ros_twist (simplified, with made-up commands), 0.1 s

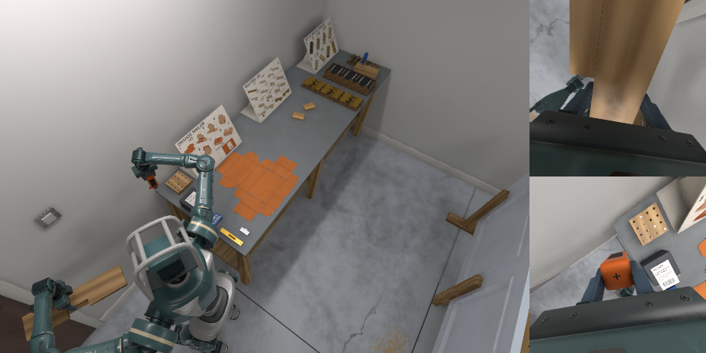R 448 -460 301, 15 -14 -98, -64 -77 1, 42. L 528 179 180, 1 0 -100, 76 -65 0, 76. Base. Camera -369 241 1614, 15 -55 -82, -96 -28 1

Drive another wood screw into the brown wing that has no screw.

right_twist: {linear: {x: 0.023, y: -0.226, z: 0.008}, angular: {x: -0.03, y: -0.01, z: -0.14}}
right_gripper: {position: 0.032}
left_twist: {linear: {x: 0.000, y: 0.000, z: 0.000}, angular: {x: 0.00, y: 0.00, z: 0.00}}
left_gripper: {position: 0.066}
cmd_vel: {linear: {x: 0.000, y: 0.000}, angular: {z: 0.00}}
